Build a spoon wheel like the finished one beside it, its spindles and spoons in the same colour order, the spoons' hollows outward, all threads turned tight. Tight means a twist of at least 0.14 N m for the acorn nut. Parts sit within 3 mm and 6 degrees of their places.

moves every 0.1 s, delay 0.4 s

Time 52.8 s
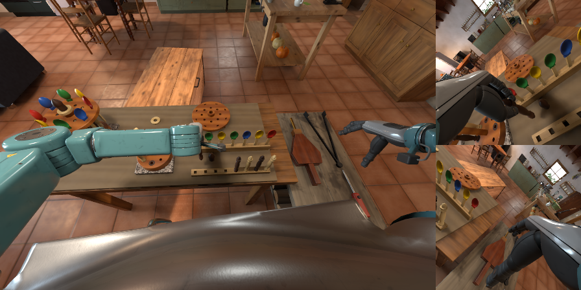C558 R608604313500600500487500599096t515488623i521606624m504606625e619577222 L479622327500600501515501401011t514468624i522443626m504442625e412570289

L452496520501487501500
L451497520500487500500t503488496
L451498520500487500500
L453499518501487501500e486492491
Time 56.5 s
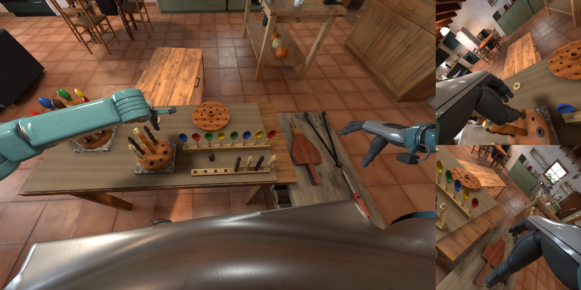C558 R608604313500600500487500599096t515488623i521606624m504606625e619576222 L443613343500600503542503410029t515475624i521432625m504431625e390559279

L550506482500513500500e528509513
L550507482499513500500e530509512
L550508482499513500500e532508511
L550509482499514500500e533508509
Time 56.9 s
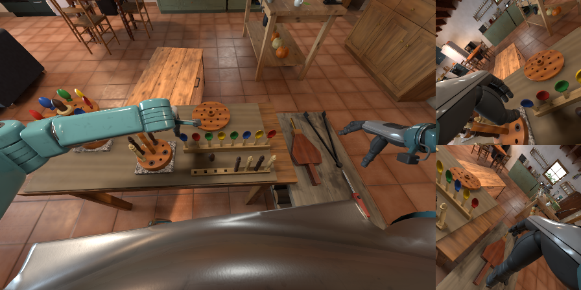C558 R608604313500600500487500599096t515488623i521606624m504606625e619576222 L465613336500600502525502403029t515475624i521432625m504431625e400562286

L550511482499514500500e534509508
L550513483499513499500e535509506
L549515483499512499500e537510504
L548516484500511500500e537509501
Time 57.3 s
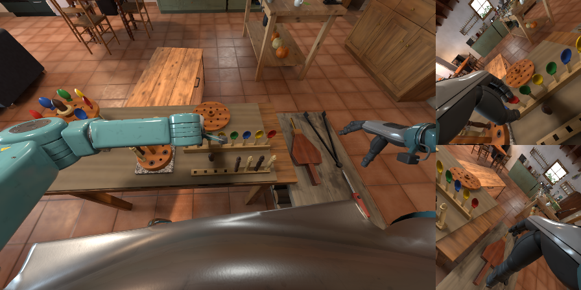C558 R608604313500600500487500599096t515488623i521606624m504606625e619577222 L486616328500600502505502400029t515475624i521432625m504431625e413566291

L543516486500511500500e534509499
L536515488500509500500e528507498
L523515492500506500500
L511515497500504500500
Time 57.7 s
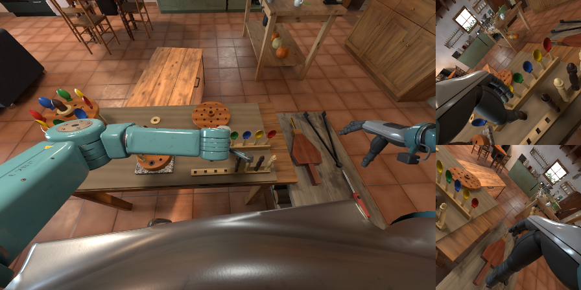C558 R608604313500600500487500599096t515488623i521606624m504606625e619576222 L507622321500600500487500401029t515475624i521432625m504431625e428569294

L503517500
L500518500
L499512499
hold
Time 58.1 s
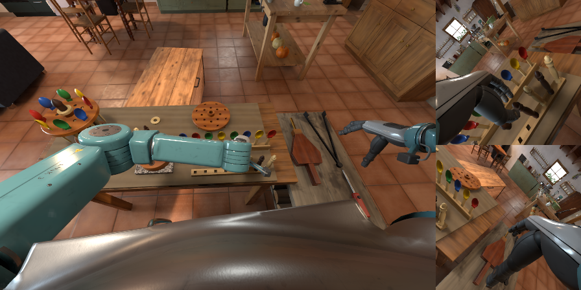C558 R608604313500600500487500599096t515488623i521606624m504606625e619576222 L520629317499600500475500403029t515475624i521432625m504431625e440573293

L500501500
hold
Lt500497500i500501500m500503500
Lt500495500i500503500m500505500
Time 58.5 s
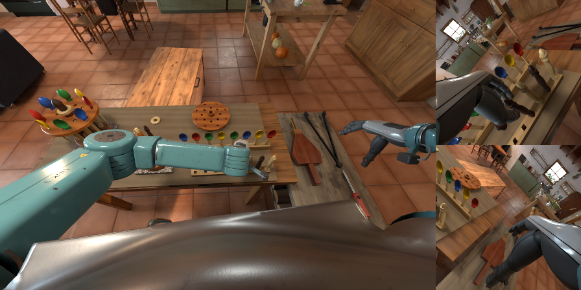C558 R608604313500600500487500599096t515488623i521606624m504606625e619576222 L521634317499600500474500403029t515475624i521432625m504431625e441576291

L500501501500500499500i500503500m500505500
L499502501t500496500i500504500m500505500
L499502500t500496500i500504500m500505500
L500501500i500504500m500505500
Lt500497500i500504500m500505500
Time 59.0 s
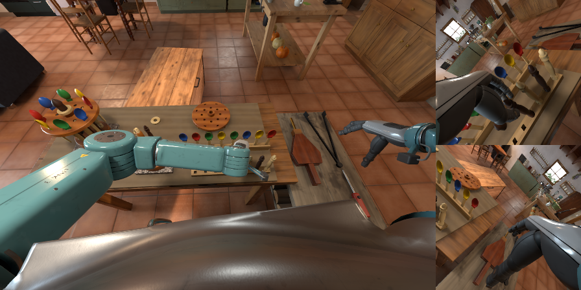C558 R608604313500600500487500599096t515488623i521606624m504606625e619576222 L521635317500600500474500403024t515473624i521433625m504434625e441576291

Lt500501500i500504500m500503500
Lt500499500i500499500m501501500
Lt501492498i500502499m501502499
L500499500t501486496i500506498m501503498
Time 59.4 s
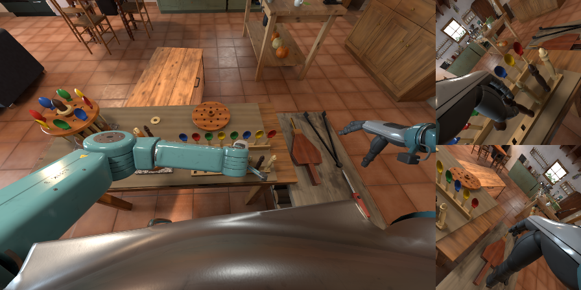C558 R608604313500600500487500599096t515488623i521606624m504606625e619576222 L520635317500600500475500403015t515468624i521437625m504440626e441576291

L500489500t501484495i500509497m500505497
L499479500m500506497
L497479500500501500500i499509497
L491484502500502500500t501491497i499506498m500504498e490489506
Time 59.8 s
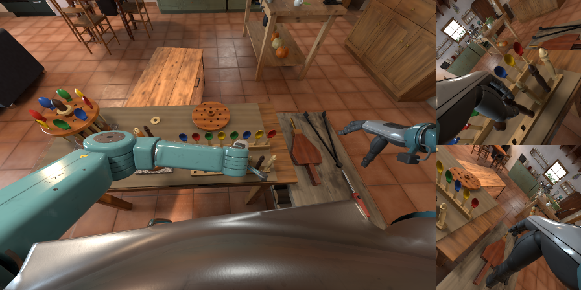C558 R608604313500600500487500599096t515488623i521606624m504606625e619576222 L520635317500600500474500403013t515468624i521439625m504441626e441576291

L479485504500505500500e475486506
L466482506500508500500e460483505
L456480508500511500500e448480501
L450480508500512500500t501489497i499507498e442477496
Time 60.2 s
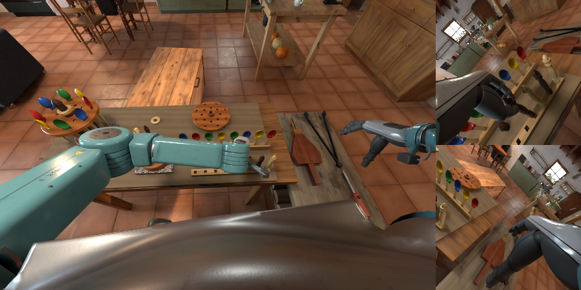C558 R608604313500600500487500599096t515488623i521606624m504606625e619576222 L520629317501600500474500403010t516466624i522439625m504442625e440574292

L448480507500512500500t501488497i499508498m501504499
L448482507500512500500t501486496i499509497m501505498
L447485506500512500500
L445488506499512500500i500510497
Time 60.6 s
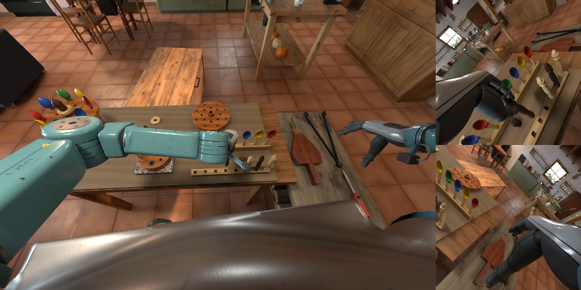C558 R608604313500600500487500599096t515488623i521606624m504606625e619576221 L507621319501600501464501407011t516467624i521439625m504442625e424567294

L445492505499513500500e452473469
L445496503500513500500e457474466
L444501502500513500500e462478464
L444505501500513500500e469482465
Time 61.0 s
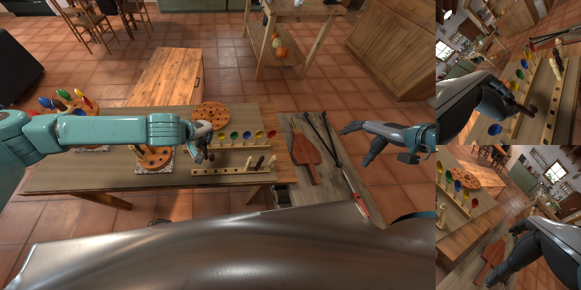C558 R608604313500600500487500599096t515488623i521606624m504606625e619576221 L485614322501600501448502415011t516466624i521439625m504442625e399557287

L444508500500514499500
L445510498500514499500
L447511497500513500500
L452512496500513500500
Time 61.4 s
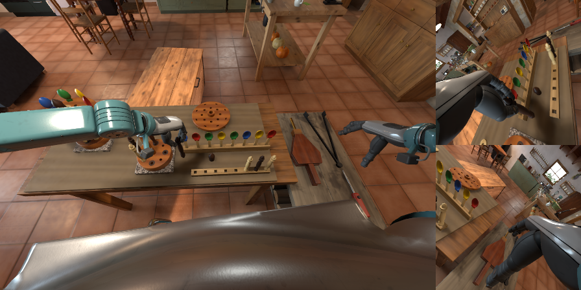C558 R608604313500600500487500599096t515488623i521606624m504606625e619577222 L461612323501600501432502426010t516466624i522440625m504442625e381547273

L464511496500511500500
L476509497500507500500
L489505499t501488496i499508497m500505498
Lt501491497i499506498m500504499
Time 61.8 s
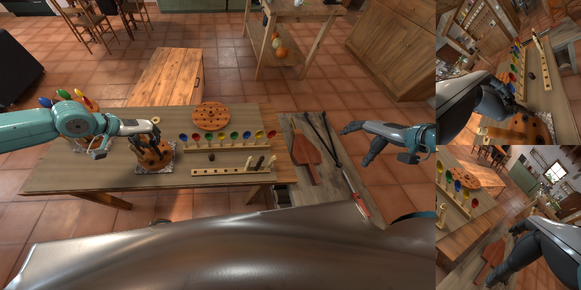C558 R608604313500600500487500599096t515488623i521606624m504606625e619576222 L438616323503600501420503440010t516466624i522440625m504442625e372543259

L500500500
Lt501490497
L500501500
L500505500499500500500
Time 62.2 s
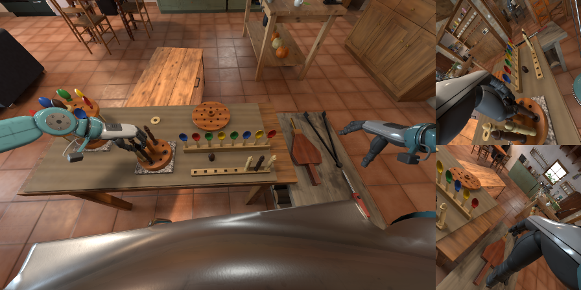C558 R608604313500600500487500599096t515488623i521606624m504606625e619576222 L427619322503600501414503449010t516466624i522440625m504442625e370544254

L500510500
L500512500
L500512500
L500512500
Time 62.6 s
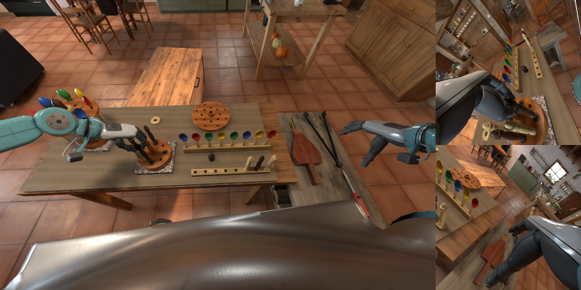C558 R608604313500600500487500599096t515488623i521606624m504606625e619576222 L426620322503600501414503449011t516467624i521439625m504442626e370545255

L500510500
L500506500
L500502500
hold
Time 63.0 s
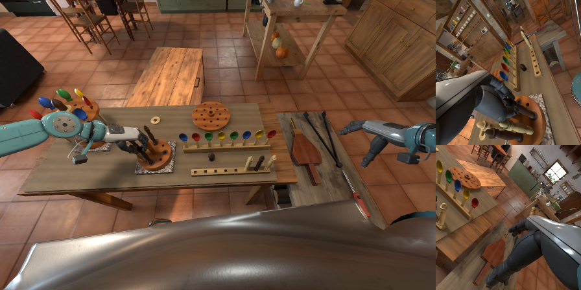C558 R608604313500600500487500599096t515488623i521606624m504606625e619576222 L426624322503600500414503449011t516467624i521439625m504442626e371547256

Lt501489497i500507498
Lt500492498i500505498m500503499
Lt500497499i500502499m500501499
L500500500t500501500i500499500m500499500
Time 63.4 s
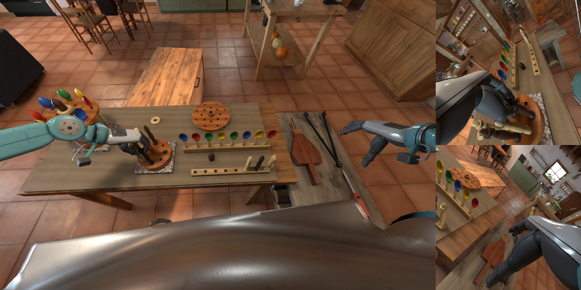C558 R608604313500600500487500599096t515488623i521606624m504606625e619576222 L426627322503600500414503449011t516467624i522440625m504442626e371548256

L500499500t500501500i500499500m500498500
L500497500t500502500i499498500m500498500
L500486500t500502500i499497500m500497500
L501476500t500506500i500494500m500493500e497487497
L506474501500499500500t500505500m500492500
L514476501500498500500
L528478501499495500500
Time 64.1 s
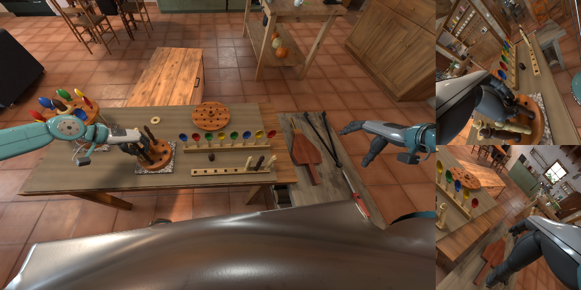C558 R608604313500600500487500599096t515488623i521606624m504606625e619576222 L426626322503600500414502449015t515469624i521438625m504440626e371548256

L542479501500493500500
L551483501500492501500
L555487501500491501500
L557494501500490500500
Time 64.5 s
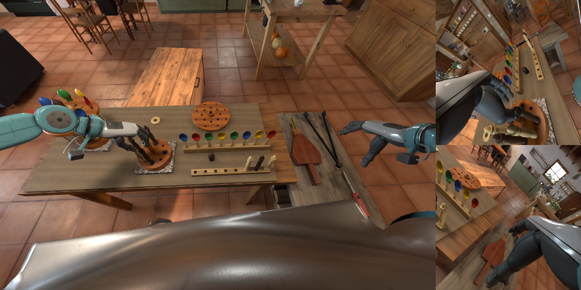C558 R608604314500600500487500599096t515488623i521606624m504606625e619577222 L429617322503600500415502448027t515474624i521432625m504432626e370543256

L557499501500490500500
L557503501500490500500e533513539
L557506501500491500500e538516538
L557508501500492499500e542519535
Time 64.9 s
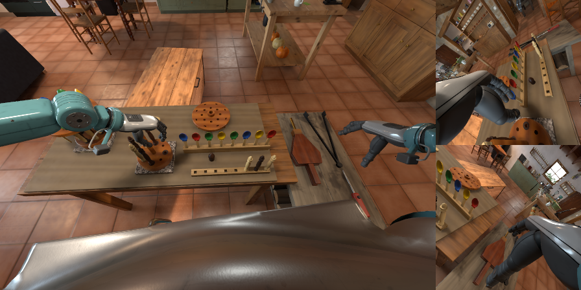C558 R608604313500600500487500599096t515488623i521606624m504606625e619577222 L449609322501600500421501439028t515475624i521432625m504432626e375540266

L556509501500493500500e545521531
L556510500500493500500e550520528
L556511500501493500500e553519524
L556512499501494500500e554519518
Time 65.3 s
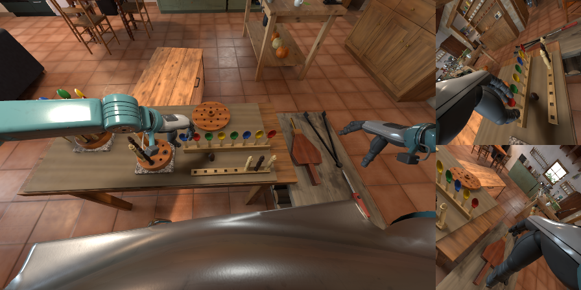C558 R608604313500600500487500599096t515488623i521606624m504606625e619576222 L473610323501600500430500429028t515475624i521432625m504432626e388545282

L555514497500494500500e555519513
L553517494500494500500e556519508
L551520491500494500500e555520502
L546521489501494500500e550521496
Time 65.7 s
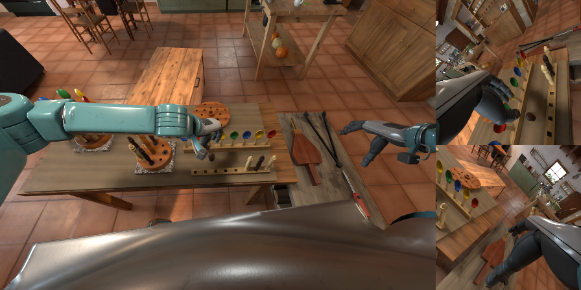C558 R608604313500600500487500599096t515488623i521606624m504606625e619576222 L497614323501600500438500422028t515475624i521432625m504432626e410554294

L539520489501495500500e542529488
L525519492500496500500e527531485
L512517495e513527485
L504518498e505524485
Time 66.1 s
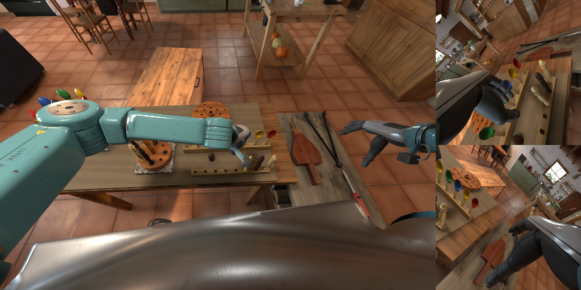C558 R608604313500600500487500599096t515488623i521606624m504606625e619576222 L520621321500600499445499417028t515475624i521432625m504432626e433562298

L501519499e502522486
L500513500e500514491
hold
L500501501
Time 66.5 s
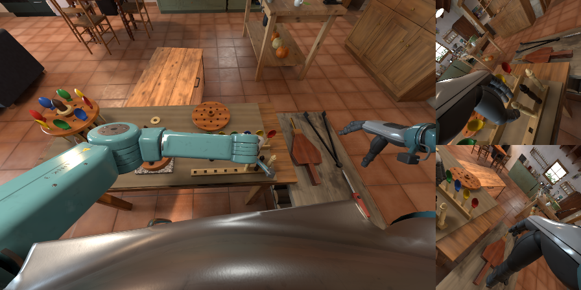C558 R608604313500600500487500599096t515488623i521606624m504606625e619576222 L532629317500600499450499413028t515475624i521432625m504432626e446573293

hold
Lt500497500i500502500m500504500
Lt500495500i500504500m500506500
L499501500i500504500e500506496
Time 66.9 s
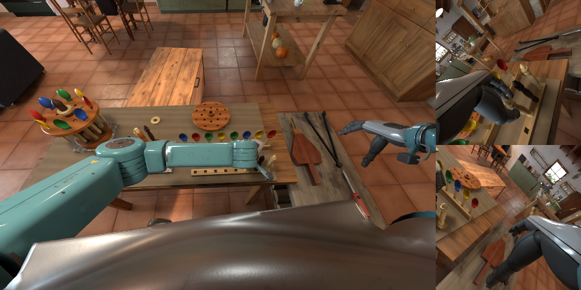C558 R608604313500600500487500599096t515488623i521606624m504606625e619576222 L532634317500600499450499414028t515475624i521432625m504432626e446579289

L499502500501499500500t500496500i500504500m500506499e500509494
Lt500497500i500504500m500506499e500508494
L500501500500500500500t500497500i500504500m500505500
Lt500496500i500504500m500504500
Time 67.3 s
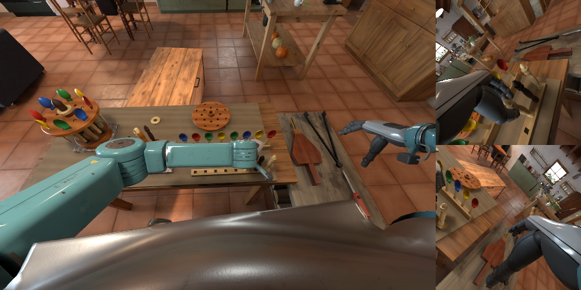C558 R608604313500600500487500599096t515488623i521606624m504606625e619576222 L532635317500600499450500414023t515472624i521434625m504435626e446579289

Lt500501500m500499500
L500499500t500495498i499503499m500501499
L500489500t501488496i499506497m500503498
L500479500i499505498
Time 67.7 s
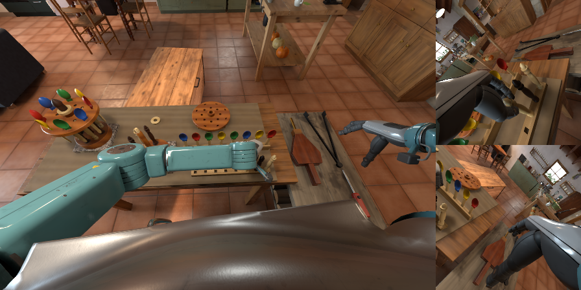C558 R608604313500600500487500599096t515488623i521606624m504606625e619576222 L532635317500600500450500413014t516469624i521438625m504441625e446582287

L496480501i500506498
L490485503500499500500
L476489506500496500500t500491498
L461489509500494500500
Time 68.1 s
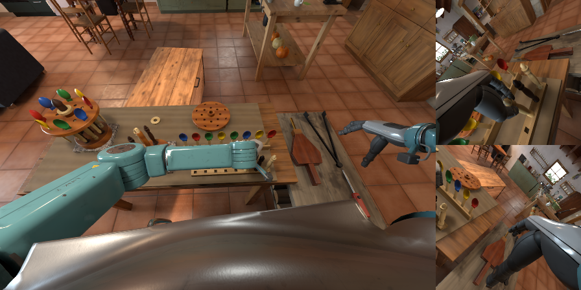C558 R608604313500600500487500599096t515488623i521606624m504606625e619576222 L532634317500600500450500413012t515468624i521440625m504442625e446581287

L451488512501493500500e457495501
L447488513501493500500t501490497i499507498m501504499e454492499
L446490514500492499500t501488496i499508497e454492495
L445492514500492500500t501490497i499507498e455493492
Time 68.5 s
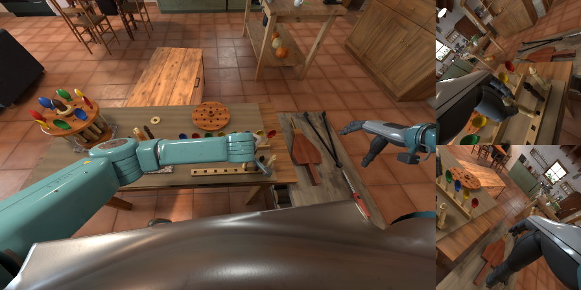C558 R608604313500600500487500599096t515488623i521606624m504606625e619576222 L527627318500600500452500412011t516467624i521439625m504442625e441580289

L445494515500492500500t500491497e456492489
L445496516500493500500e457490487
L445497516500494500500i500507498e459489484
L445498516500494500500e461488482
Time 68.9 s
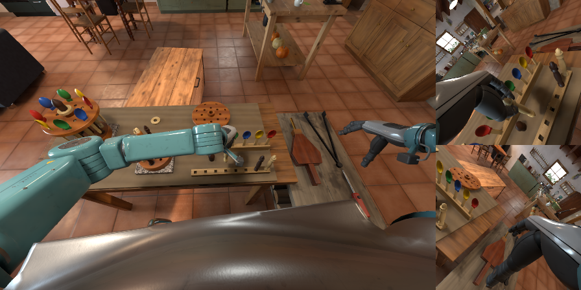C558 R608604313500600500487500599096t515488623i521606624m504606625e619577221 L505622324501600501462501408011t516467624i521439625m504442625e423577288

L445498516500495500500e463487481
L445499517500495500500e466486481
L445499517500495500500t501490497
L445499517501495500500t501489497i499507498m500504498
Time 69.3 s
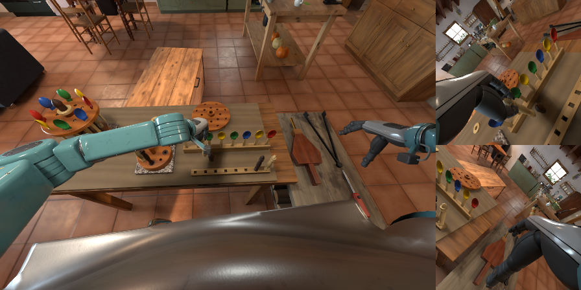C558 R608604313500600500487500599096t515488623i521606624m504606625e619576221 L482620330501600501472502404011t515467624i521439625m504442625e404573282

L447499516501495500500
L451500515500495500500t501487496i499508497
L462501512500496500500t501486496i500509497m500505498
L475502508500497500500
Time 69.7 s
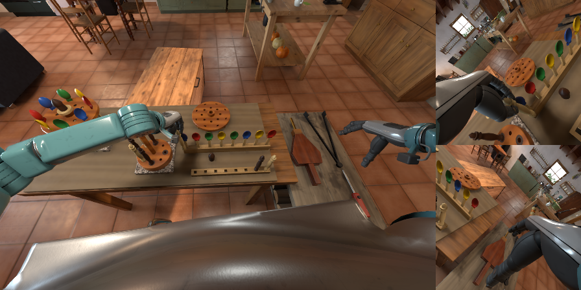C558 R608604313500600500487500599096t515488623i521606624m504606625e619576221 L458619337502600502479502402011t515467624i521440625m504442625e390568274

L488502504
L496501501501499501500t500491498i499506498m500503499
hold
L500500500500500500500t501491497
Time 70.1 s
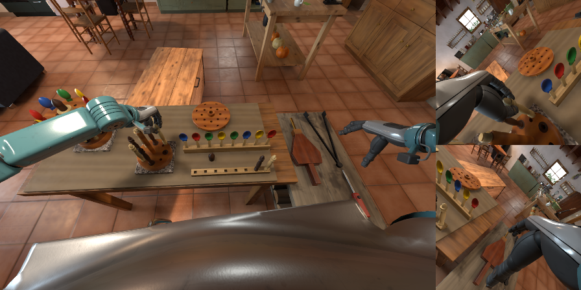C558 R608604313500600500487500599096t515488623i521606624m504606625e619576222 L438619343502600502486503401010t516467624i521440625m504442625e382563267

L500500500
hold
L500501500
L500505500498500501500
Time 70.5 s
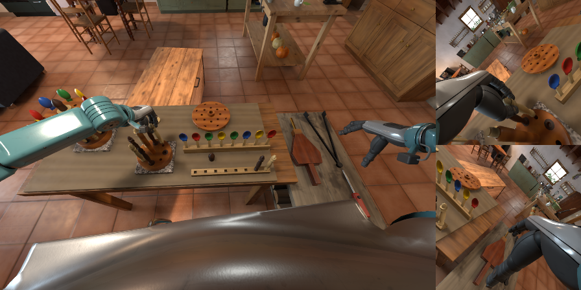C558 R608604313500600500487500599096t515488623i521606624m504606625e619576222 L435619344501600503487503401011t515467624i521440625m504442625e381563266

L500510499497500502500
L500512500e503501504
L500513500
L500511501
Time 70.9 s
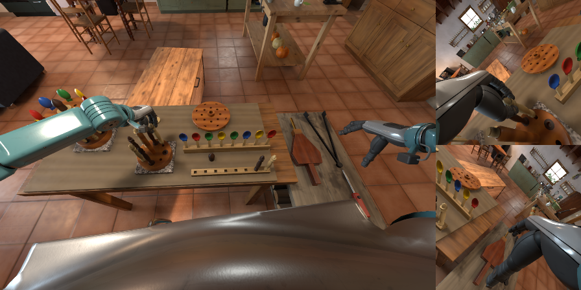C558 R608604313500600500487500599096t515488623i521606624m504606625e619576222 L435620344502600503487503401011t516467624i521439625m503442625e381563266

L500511500
hold
hold
L500501500t500490497i500507498m501503498
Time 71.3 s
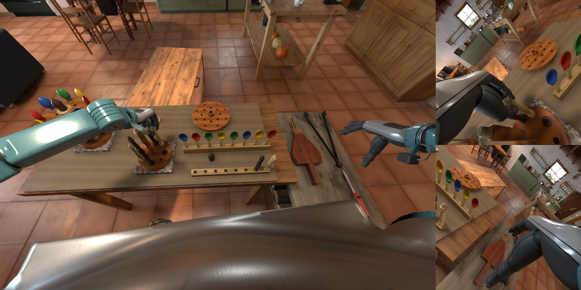C558 R608604313500600500487500599096t515488623i521606624m504606625e619576222 L435624344500600500487500401011t516467624i521439625m503443625e382564267

Lt500491497
Li499506498
Lm500503499
L500500500t500495499i500503499m500501500
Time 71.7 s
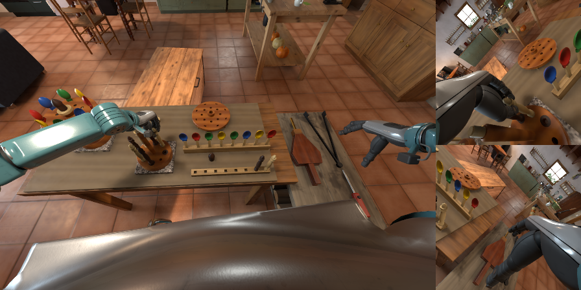C558 R608604313500600500487500599096t515488623i521606624m504606625e619576222 L435627344500600500487500401011t516467624i521439625m503443625e383565267

Lt500499500i501500500m500500501
L500499500t500501500i501499500m500499500
Lt500501500i500498500m500498500
L500493500t500502500i500498500m500498499
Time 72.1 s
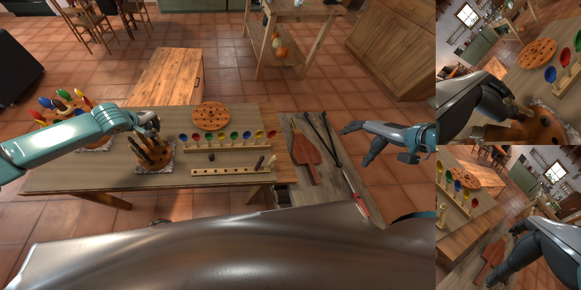C558 R608604313500600500487500599096t515488623i521606624m504606625e619576222 L435627344500600500487500401011t515467624i521440625m504443625e383565267

L500482500t500503500i500497500m500497500
L502478500t500506500i500495500m500492500
L505482500500501500500t500504500
L514485500500502500500i499497500
